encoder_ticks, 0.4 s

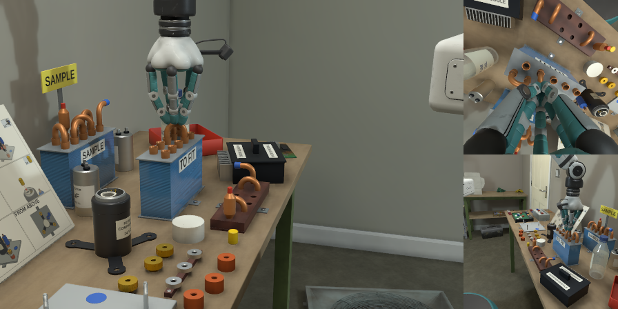R joints 0 48 84 0 47 -83, 675 -1 171, 0 0 -100, 12 99 0, 4, tips 0 -10 149, 10 -3 152, 1 5 150, -9 12 150, -7 -1 150. Torso joints 759. Base. Camera 22 862 414, 50 -82 -29, -85 -52 1
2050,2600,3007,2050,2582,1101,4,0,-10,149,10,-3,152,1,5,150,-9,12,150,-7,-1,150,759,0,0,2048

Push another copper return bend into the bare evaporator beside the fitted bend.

2063,2554,3049,2049,2588,1200,15,0,-15,148,14,-5,148,9,14,149,-10,14,147,-16,-5,150,759,0,0,2048
